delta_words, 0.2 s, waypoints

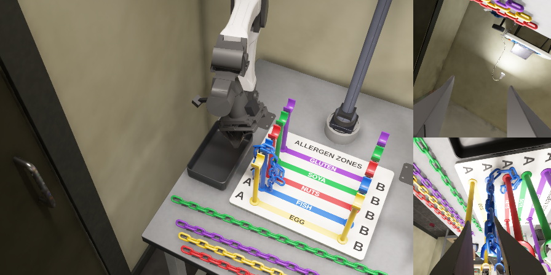R 44 1002 749, 35 88 -31, 47 12 87, 33. L 474 1053 464, -69 13 -71, 72 27 -64, 75. Camera 1195, -3 80 60, 100 4 0

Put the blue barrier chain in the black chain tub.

R right 24 up 1 near 8 ccw 1 tipright 1
